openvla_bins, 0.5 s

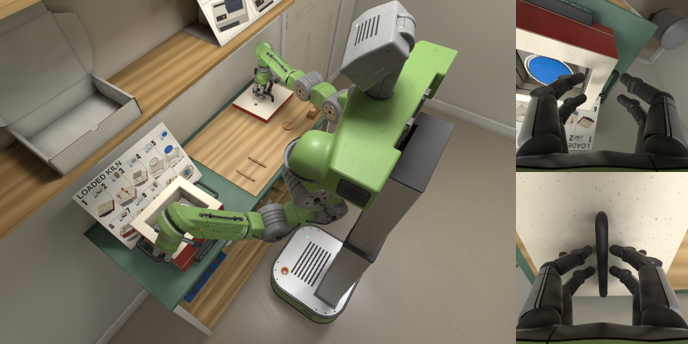R 27 -408 1554, 0 55 83, -59 68 -45, 22, tips 18 -20 146, 18 19 147, -18 19 147, -18 -19 147. L -287 231 952, -33 44 84, -31 79 -53, 49, tips 19 33 147, 18 -33 146, -18 -32 146, -18 33 147. Base. Camera 1116, -3 -57 -82

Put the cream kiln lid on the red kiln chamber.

128 128 128 128 128 128 9 128 135 128 128 122 128 128 122 128 128 134 128 128 128 128 128 128 128 101 128 128 128 128 128 128 128 128 128 128 128 128 128 128 128
